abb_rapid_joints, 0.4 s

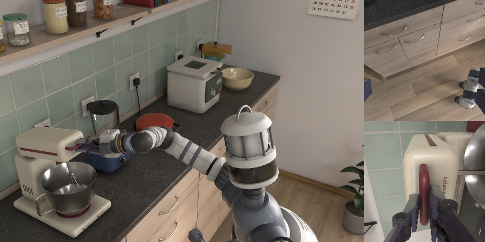R joints 132 40 104 100 34 106 161, 550 -297 342, 81 -53 -25, -18 18 -97, 12. L joints 145 71 105 102 132 97 -16, 329 242 270, 26 -56 -78, -92 -39 -3, 120. Torso joints 402. Camera 516 863 1043, -23 -85 -48, -97 25 2
T_ROB_R: MoveAbsJ [132.0,40.1,104.1,100.0,34.2,105.8,161.2], vmax, fine, tool0;
T_ROB_R: g_MoveTo 11.6;
T_ROB_L: MoveAbsJ [145.5,70.8,105.0,102.5,131.9,97.3,-16.3], vmax, fine, tool0;
T_ROB_L: g_MoveTo 120.0;
Set_torso [402.0];

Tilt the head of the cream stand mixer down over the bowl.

T_ROB_R: MoveAbsJ [126.4,42.5,102.8,109.6,33.1,109.2,169.3], vmax, fine, tool0;
T_ROB_R: g_MoveTo 8.1;
